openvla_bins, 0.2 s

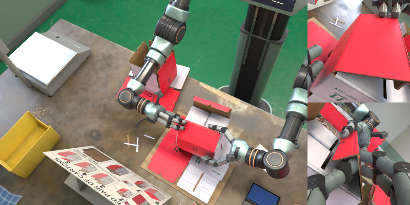R 104 77 1017, 87 38 -32, -41 18 -89, 0, tips 0 -6 144, 12 7 145, -12 7 146. L 199 146 1010, -75 -18 63, 13 -98 -13, 100, tips 0 60 146, 12 -56 147, -12 -57 147. Base. Camera 1151, -12 -51 -85

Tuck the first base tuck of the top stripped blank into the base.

128 128 128 128 128 128 0 128 128 128 128 128 128 128 128 128 128 129 129 129 129 127 195 128 128 128 128 128 128 128 128 128 128 128 128
